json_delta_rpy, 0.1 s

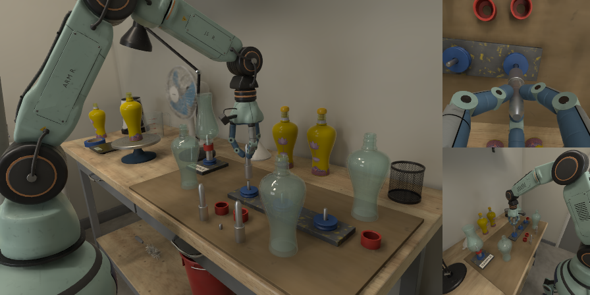R 481 -92 154, -1 1 -100, 39 92 1, 10, tips 0 -12 146, 11 6 146, -12 7 146. Base. Camera -73 -681 419, 59 75 -29, 77 -63 -7

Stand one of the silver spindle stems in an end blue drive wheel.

{"arm": {"position": {"x": 0.1, "y": 0.3, "z": -4.8}, "grip": 0.00}}
